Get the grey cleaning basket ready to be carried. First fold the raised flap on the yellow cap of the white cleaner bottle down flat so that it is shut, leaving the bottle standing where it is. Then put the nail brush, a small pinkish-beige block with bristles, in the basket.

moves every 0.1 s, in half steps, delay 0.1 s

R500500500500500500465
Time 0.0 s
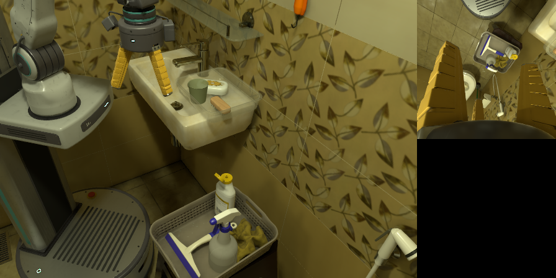C539 R467594415500600500525500597101e410524449

R506510502500506500500
R516524506500514500500
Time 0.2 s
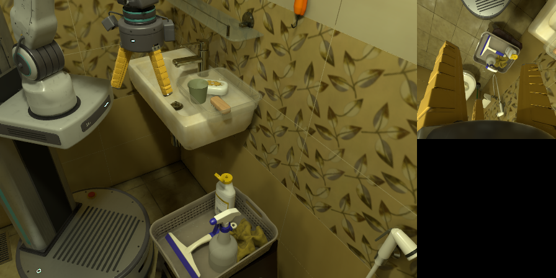C539 R467594416500600500526500596101e411524449

R526544510500522500500
R534558514500530498500
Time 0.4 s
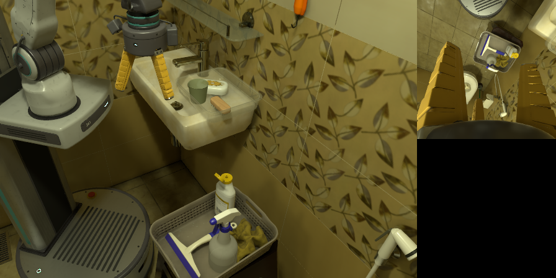C539 R470599417500600500534500594093e413525449

R538564518500536498500
R540566518500538498500
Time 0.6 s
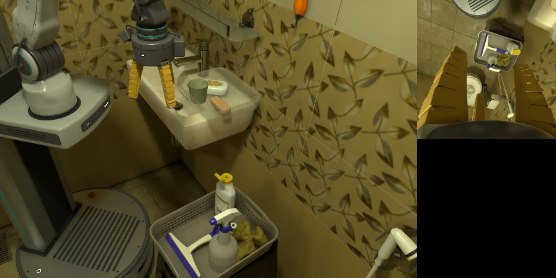C539 R475608419500600500549500587073e417527448

R542568519500536498500
R542566519500536496500
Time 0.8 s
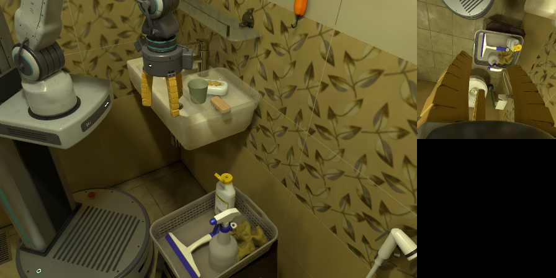C539 R480615421501600500561500579067e422529448

R540566518500536496500
R540566518500536498500
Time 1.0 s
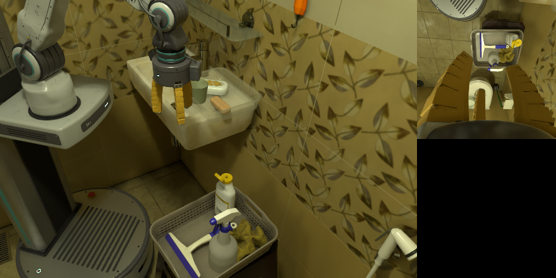C539 R484622424502600499571499570067e426532447

R540566518500536498500
R540566518500536496500
